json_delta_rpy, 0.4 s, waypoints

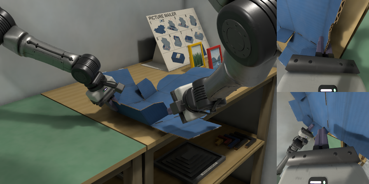R 217 -298 98, 58 58 -57, -34 -46 -82, 0. L 306 -73 47, 36 -37 -86, -73 47 -51, 3. Base. Camera -616 -434 488, 89 26 -37, 28 -96 -2

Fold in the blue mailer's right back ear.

{"right": {"position": {"x": 36.5, "y": -69.4, "z": -23.3}, "rotation": {"roll": -4.2, "pitch": 1.3, "yaw": -1.6}}, "left": {"position": {"x": 0.2, "y": 0.1, "z": -0.4}, "rotation": {"roll": 0.0, "pitch": 0.5, "yaw": -0.1}, "grip": 0.00}, "base": {"forward": 0.1, "left": -0.1, "turn_left": 0.0}}
